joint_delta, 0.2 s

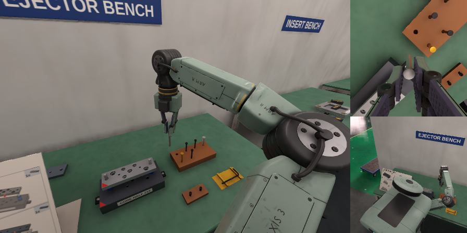R joints 72 118 -70 97 -59 104 71, 658 -117 197, 1 0 -100, -59 -80 0, 14. Torso joints 589. Base. Camera 243 -24 495, 84 -24 -49, -27 -96 0

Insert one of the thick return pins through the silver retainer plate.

R493511540555539504658496 B500500500
